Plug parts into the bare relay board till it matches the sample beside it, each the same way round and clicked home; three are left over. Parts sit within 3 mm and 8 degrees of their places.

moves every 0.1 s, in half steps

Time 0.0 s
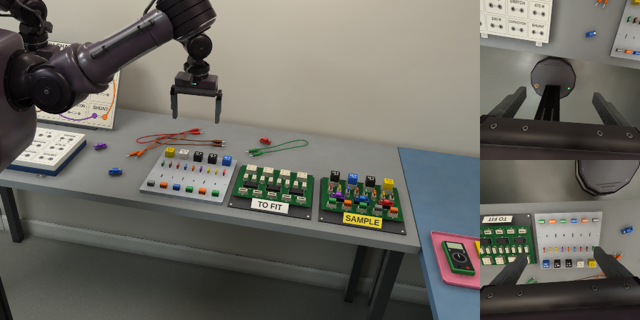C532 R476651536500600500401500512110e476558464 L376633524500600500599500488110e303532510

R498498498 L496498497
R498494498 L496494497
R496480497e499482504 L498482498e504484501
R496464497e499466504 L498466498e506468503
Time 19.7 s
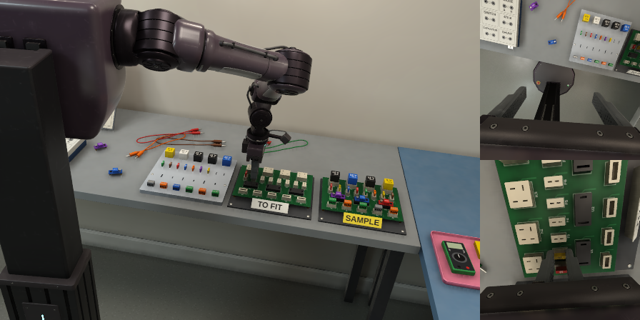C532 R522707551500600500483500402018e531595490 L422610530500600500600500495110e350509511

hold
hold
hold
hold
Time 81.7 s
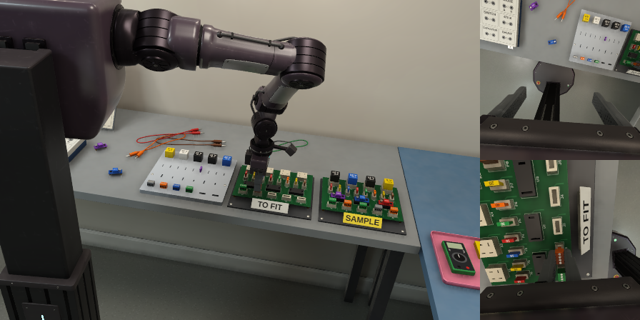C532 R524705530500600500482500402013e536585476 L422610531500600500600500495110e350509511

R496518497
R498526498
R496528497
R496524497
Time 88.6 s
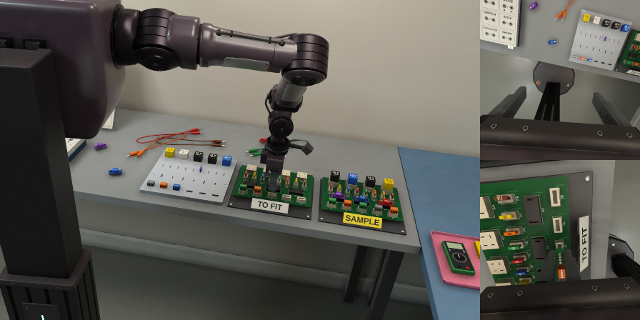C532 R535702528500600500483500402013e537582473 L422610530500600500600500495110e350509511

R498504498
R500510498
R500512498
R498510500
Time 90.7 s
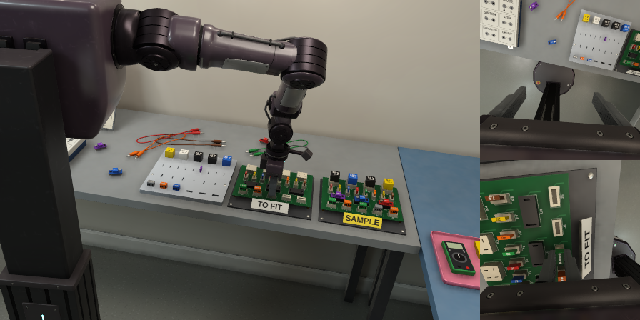C532 R536706528500600500482500402013e536584474 L422610531500600500600500495110e350509511

hold
hold
R498498498500500500511
hold
hold
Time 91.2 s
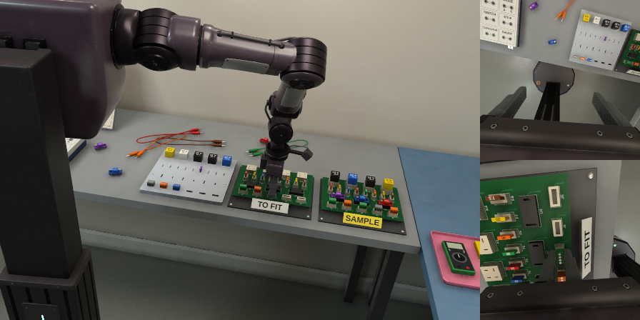C532 R536706528500600500482500402017e536584474 L422610530500600500600500495110e350509511

hold
hold
hold
R496494499
R494478499
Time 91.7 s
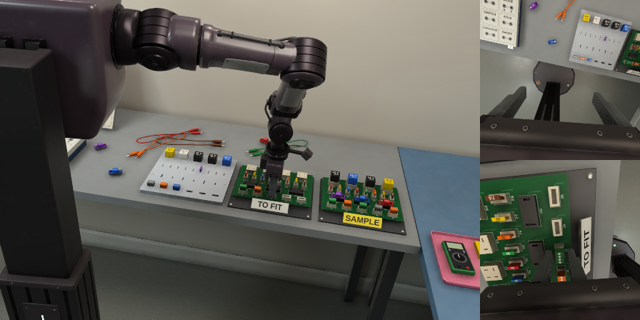C532 R535706528500600500482500402024e536584474 L422610530500600500600500495110e350509511

R486466499
R457470504
R422482506
R401492509
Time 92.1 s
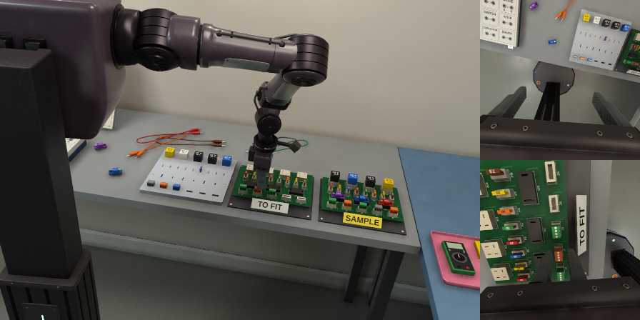C532 R524700529500600500482500402024e536582473 L422610530500600500600500495110e350509511

R393496509
R390498511
R389500508
R391500509
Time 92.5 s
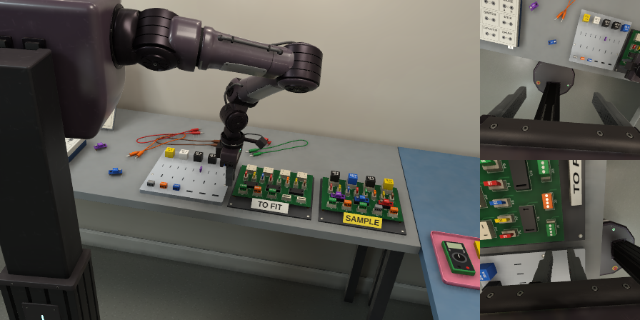C532 R500700531500600500482500402024e535588479 L422610531500600500600500495110e350509511

R391500509
R391500509
R390500511e471550560
R390498511e464548567
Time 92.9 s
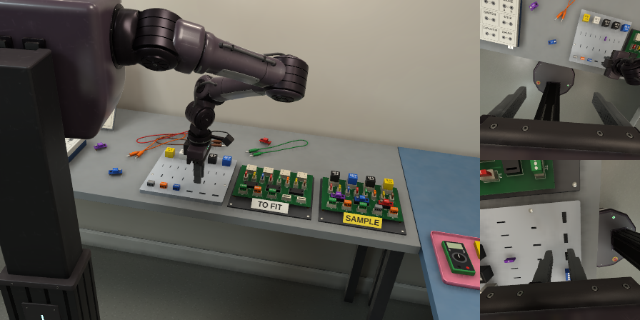C532 R476701533500600500482500402024e530599490 L422610530500600500600500495110e350509511

R391498509
R391500509
R393500509
R399502508e439536568
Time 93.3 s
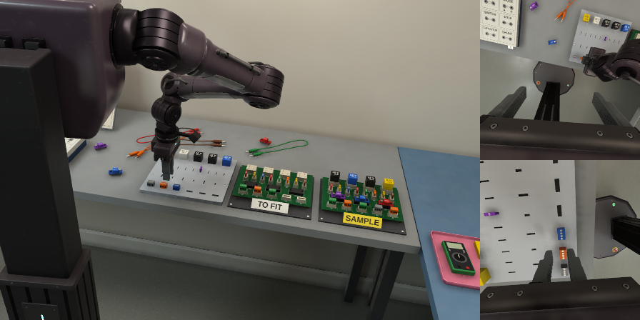C532 R453701535500600500482500402024e519611504 L422610530500600500600500495110e350509511

R411506506e444512571
R442516504e458500553
R471520501e475502526
R488514498
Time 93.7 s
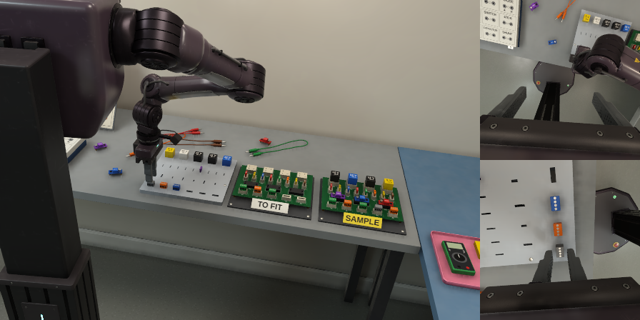C532 R442704536500600500482500402024e509613514 L421610531500600500600500495110e350509511

hold
hold
hold
R498510500
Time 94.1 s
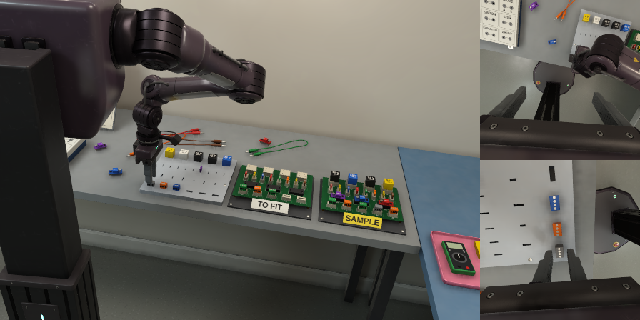C532 R442705536500600500482500402024e509613515 L422610530500600500600500495110e350509511

R498522500
R498522498
R498516498502500500500
R500510498
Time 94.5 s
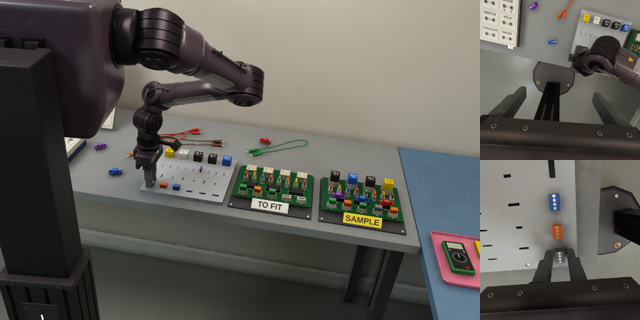C532 R442710536500600500482500402024e508615514 L422610531500600500600500495110e350509511

hold
hold
R496498497500500500476
hold
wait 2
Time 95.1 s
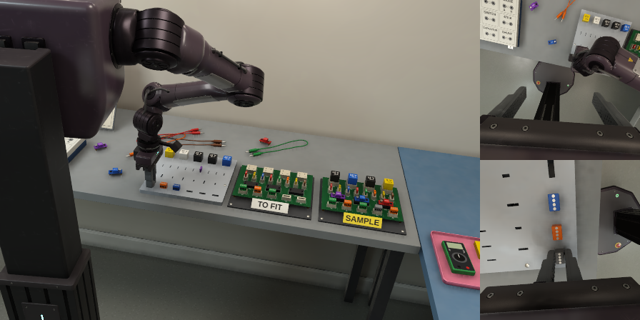C532 R442710536500600500482500402014e508615514 L422610530500600500600500495110e350509511

hold
hold
R498496500
R498480500
R502462498
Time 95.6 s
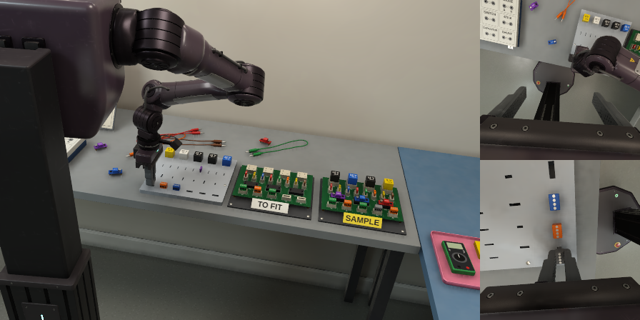C532 R442707536499600500482500402013e509614514 L422610530500600500600500495110e350509511

R525448496
R550444493
R579462488
R600486486
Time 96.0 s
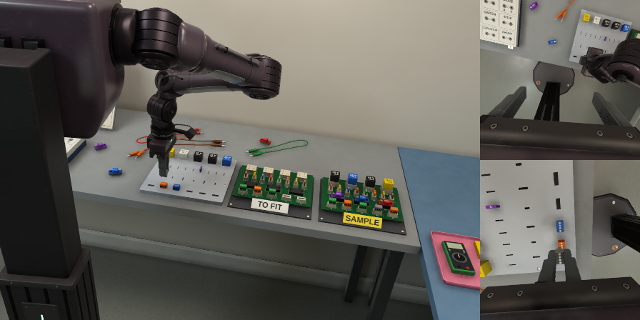C532 R456698535500600500482500402013e518607508 L422610530500600500600500495110e350509511

R608498485
R608498485
R608498487
R608498487
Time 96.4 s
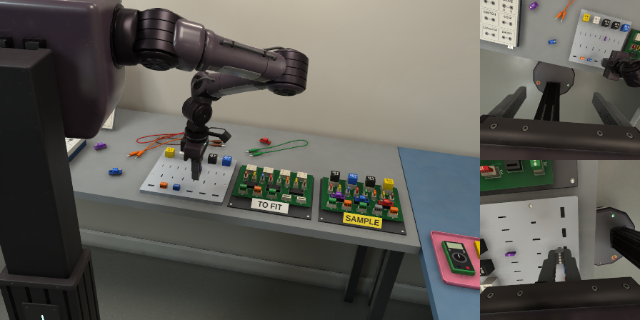C532 R480698532500600500482500402013e530596492 L422610530500600500600500495110e350509511

R608498487
R608500485
R608500485
R608498487
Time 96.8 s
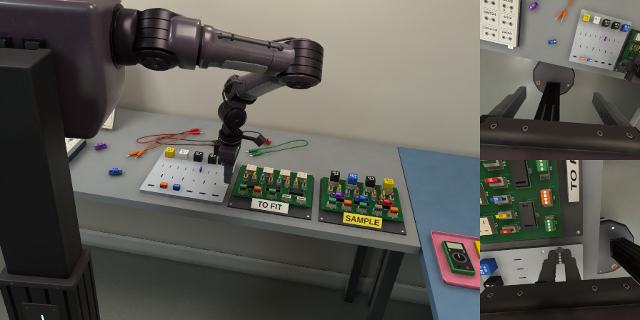C532 R504698530500600500482500402013e535586479 L422610530500600500600500495110e350509511

R608498485
R608498485
R608498487
R606498487500500498500
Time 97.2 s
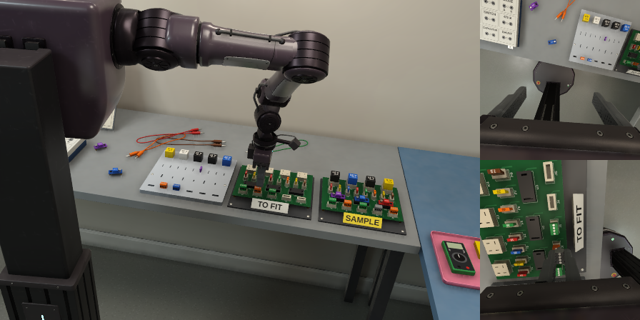C532 R529698528500600500482500402013e537580472 L422610530500600500600500495110e350509511

R600500488
R590504488
R561512491
R531520495
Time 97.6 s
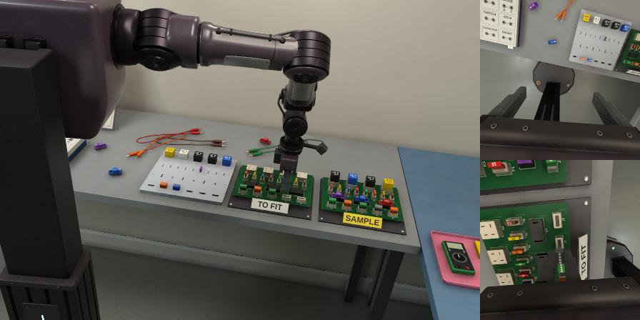C532 R546700526500600500482500402013e537579471 L422610530500600500600500495110e350509511

R511514496
hold
hold
hold
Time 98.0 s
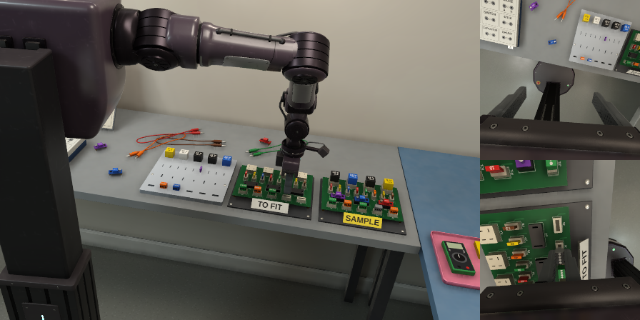C532 R547702526500600500482500402013e537580472 L422610530500600500600500495110e350509511

R496504499
R498510500
R498512498
R498510498
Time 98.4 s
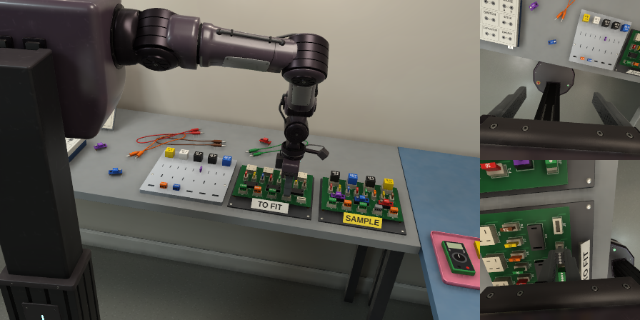C532 R547704526500600500482500402013e536582473 L422610531500600500600500495110e350509511

R496514497
R496518497
R496524497
R496530497
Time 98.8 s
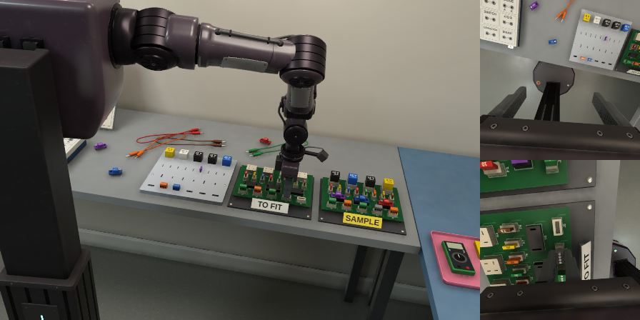C532 R547706526501600501482501402013e536583474 L421610530500600500600500495110e350509511

R496530497
R496520497
R496510497
R496498497
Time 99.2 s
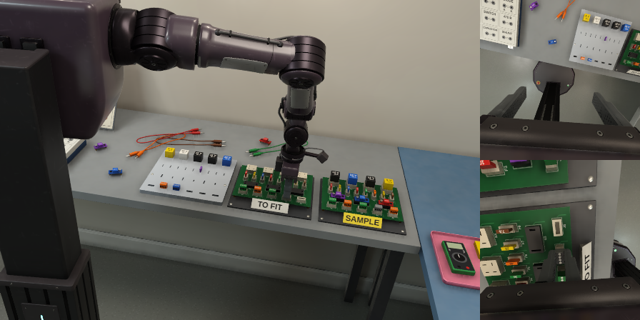C532 R547706526500600500482500402013e536584474 L422610530500600500600500495110e351509512

R496494497
hold
hold
R496494499500500500511
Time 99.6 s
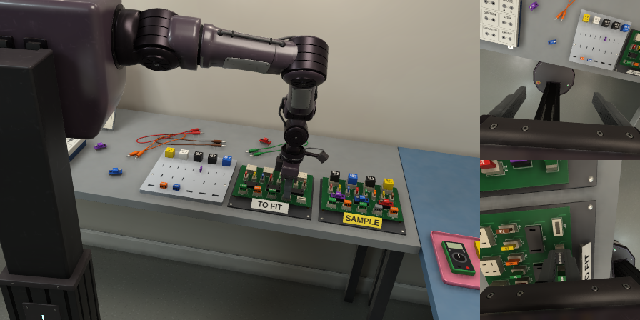C532 R547706526500600500482500402013e536583474 L422610530500600500600500495110e350509511

hold
hold
hold
hold
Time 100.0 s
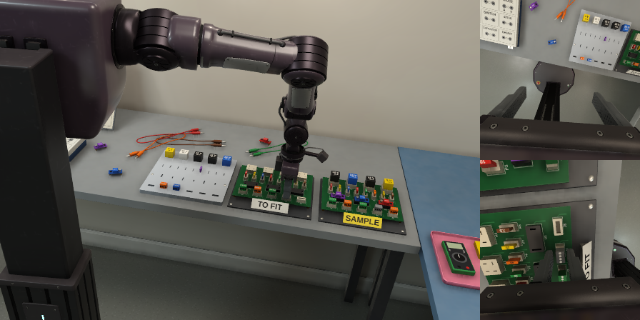C532 R546706526500600500482500402024e536583474 L422610530500600500600500495110e350509511

hold
R498496498
R498484498
R490470498
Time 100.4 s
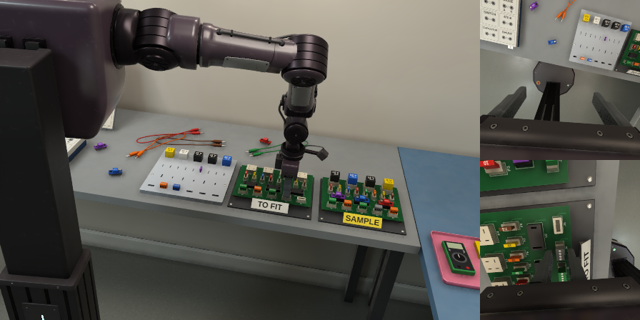C532 R546704526500600500482500402024e536582473 L422610531500600500600500495110e350509511

R457472500
R422482504
R401490509
R390496511
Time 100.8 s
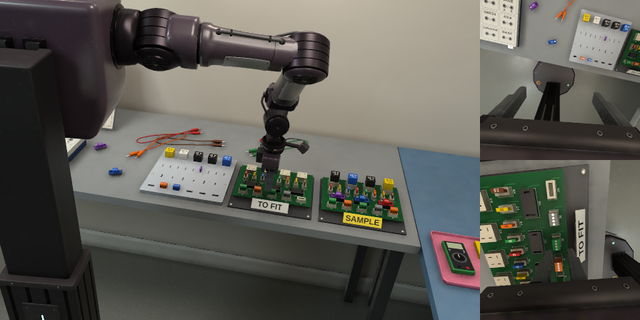C532 R529700528500600500482500402024e537580472 L422610530500600500600500495110e350509511

R388500510
R391500509e497522530
R391500509e495524538
R390498513
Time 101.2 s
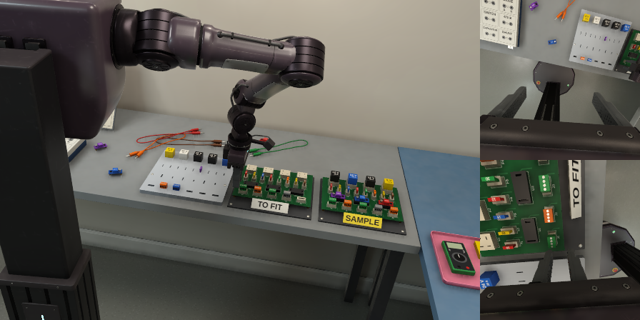C532 R505701530500600500482500402024e536585478 L422610530500600500600500495110e350509511

R389500508 L496498497
R389500508
R389500508
R391498509
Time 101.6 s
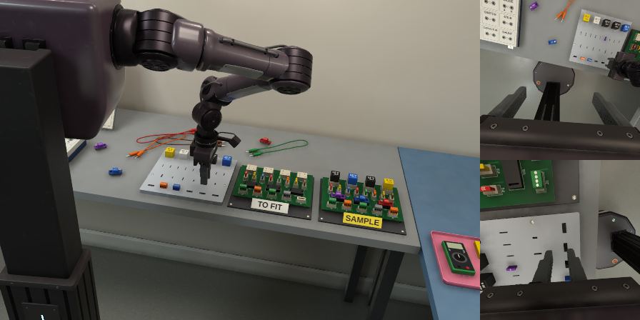C532 R481701532500600500482500402024e532594489 L422610530500600500600500495110e350509511

R390498511
R390500511
R397502510
R409506508e448538562
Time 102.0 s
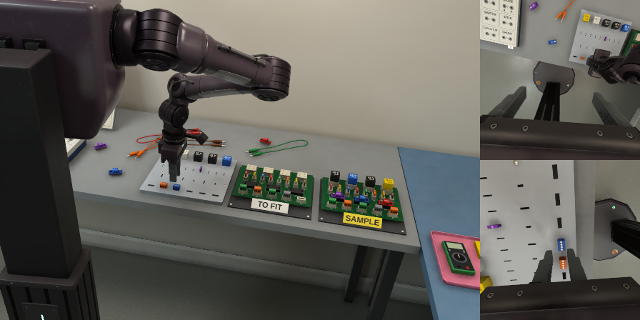C532 R458701534500600500482500402024e523605503 L422610531500600500600500495110e350509511

R438514505
R467520500
R488516498
hold
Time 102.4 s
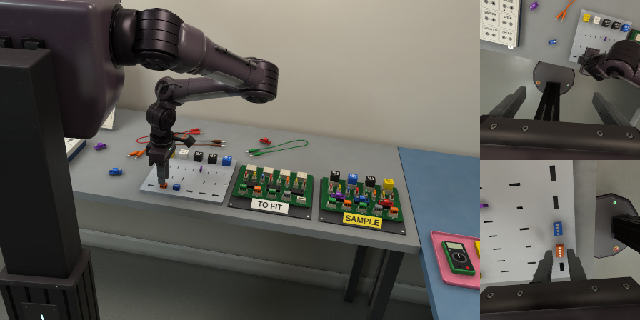C532 R452705535500600500482500402024e516609508 L422610530500600500600500495110e350509511

hold
hold
hold
hold
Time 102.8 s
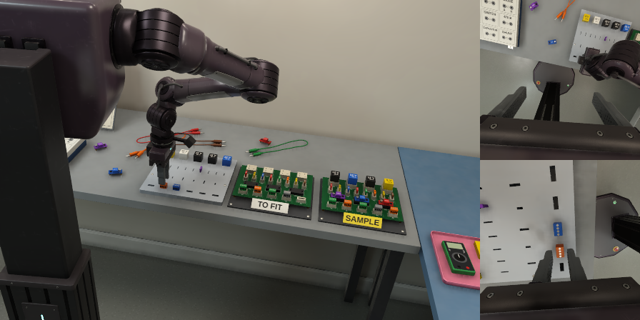C532 R452705534500600500482500402024e516609508 L422610530500600500600500495110e350509511

hold
R498498500
hold
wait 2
R496512497
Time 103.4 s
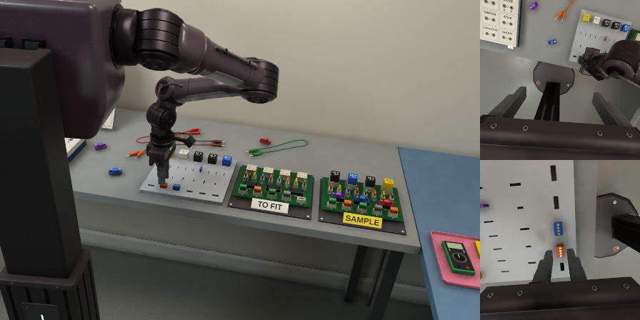C532 R452705535500600500482500402024e516609508 L422610530500600500600500495110e350509511

R496522497
R498522498
R498518498
R499510496
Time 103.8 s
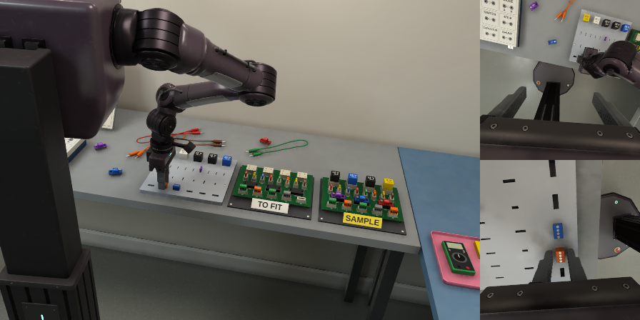C532 R452710535500600500482500402024e515611508 L422610530500600500600500495110e350509511

hold
hold
R498498500500500500476
hold
hold
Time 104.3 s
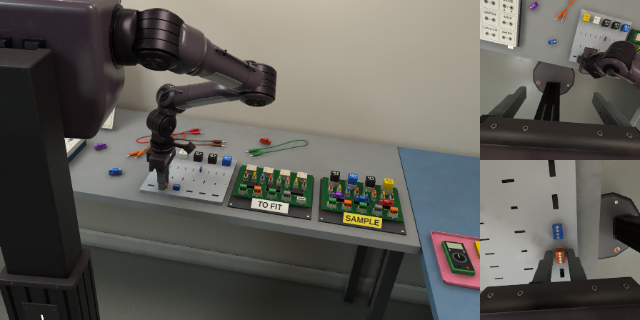C532 R452710535500600500482500402021e515611508 L422610530500600500600500495110e350509511

hold
hold
hold
R498496498
R498484498
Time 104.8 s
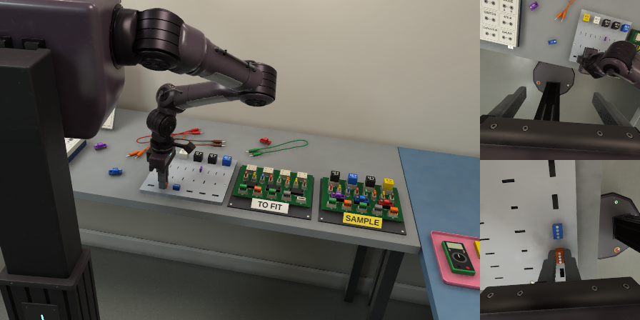C532 R452709535500600500482500402013e515611508 L422610530500600500600500495110e350509511

R500468498
R517452495
R538444495
R565458491
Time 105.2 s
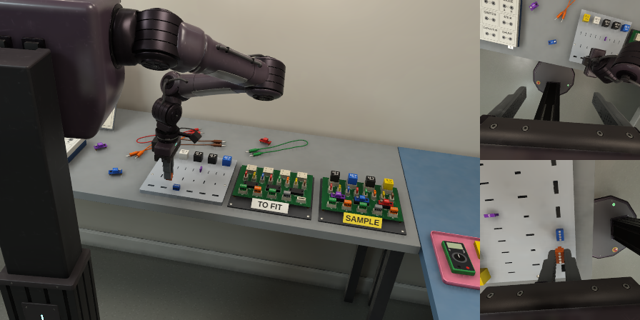C532 R458699534500600500482500402013e520606506 L421610530500600500600500495110e350509511

R588480487
R600494486
R602498486
R600500488
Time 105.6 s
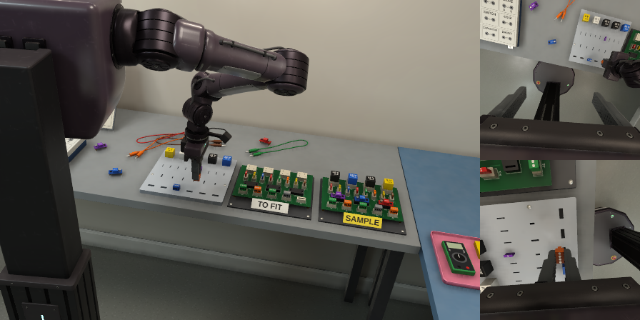C532 R480698532500600500482500402013e531596492 L422610530500600500600500495110e350509511

R598498487
R600498488
R600498488
R600498488
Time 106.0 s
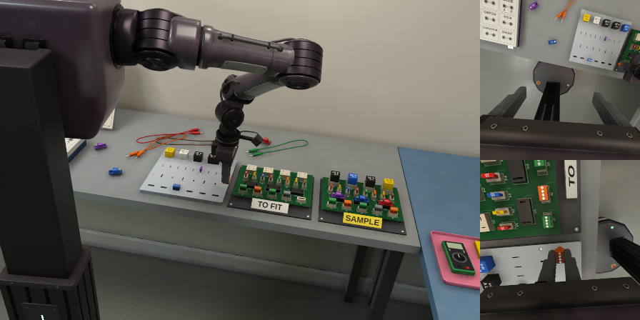C532 R502698530500600500482500402013e535587479 L422610530500600500600500495110e350509511

R600498486
R600498486
R600498488
R600498488
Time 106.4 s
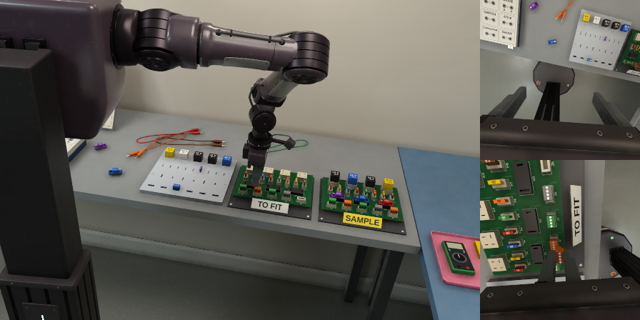C532 R525698527500600500482500402013e537580472 L422610530500600500600500495110e350509511

R600498488
R600498488
R600498486
R592500486
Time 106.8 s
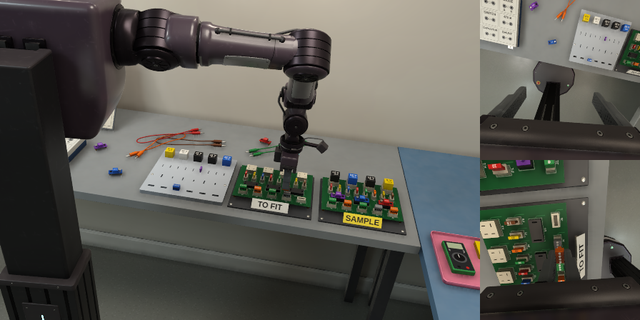C532 R548698525499600500482500402013e537579470 L422610530500600500600500495110e350509511

R577504490
R550514493500500498500
R525520494
R507514497
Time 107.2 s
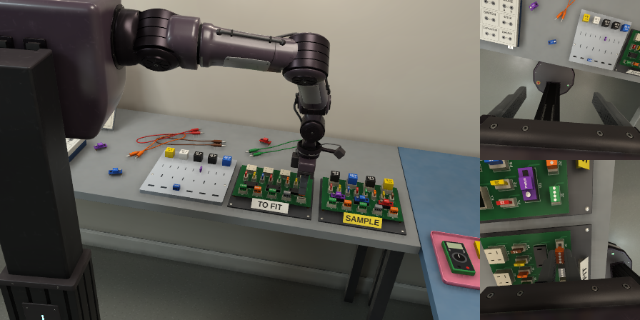C532 R558702524500600500482500402013e537581472 L422610530500600500600500495110e350509511

hold
hold
hold
R498502498500502500500
R498508498
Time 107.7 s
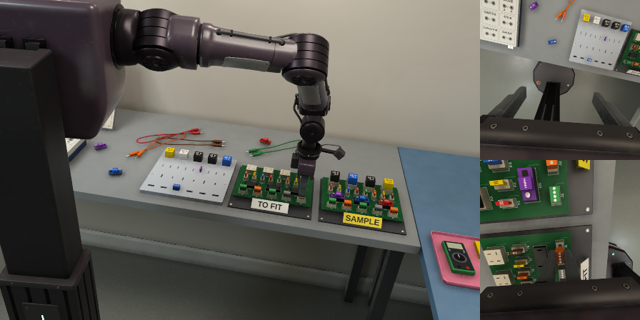C532 R558702524500600500482500402013e537582473 L422610530500600500600500495110e350509511

R496512497
R496512497
R496514497
R498518498
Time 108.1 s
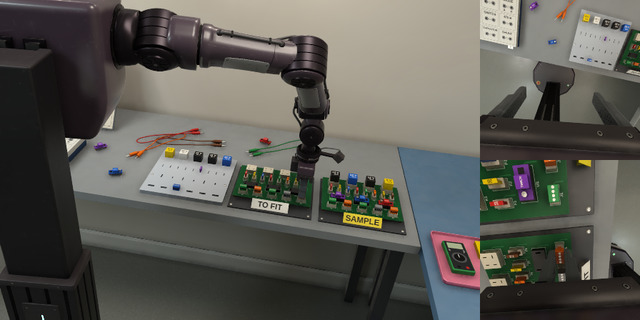C532 R558705524500600500481500402013e536583474 L422610530500600500600500495110e350509511

R498524498
R498530498
R498530498
R498520498
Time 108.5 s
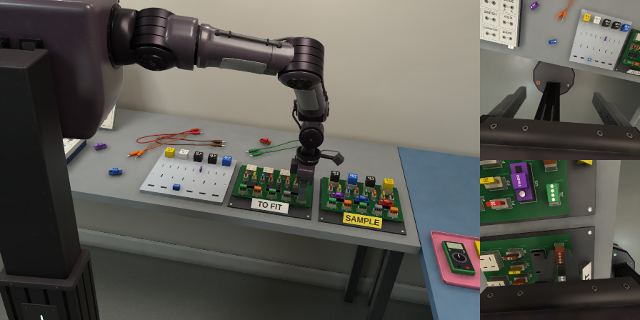C532 R558706524500600500481500402013e536585475 L421610530500600500600500495110e350509511

R498510498
R498498498
R496494497
hold
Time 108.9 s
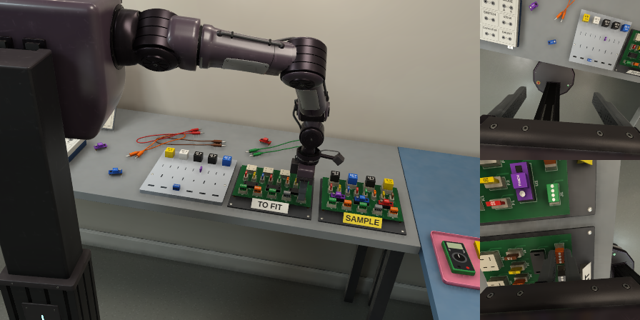C532 R558706524500600500482500402013e536584474 L422610531500600500600500495110e350509511

hold
R498494498500500500511
hold
hold
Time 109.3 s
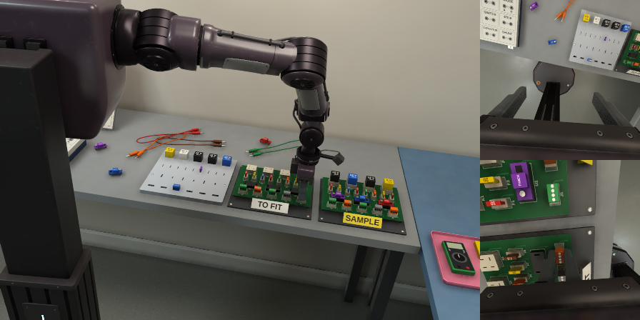C532 R558706524500600500482500402017e536584474 L422610530500600500600500495110e350509511

hold
R496496499
R496484499
R491472503500500500515
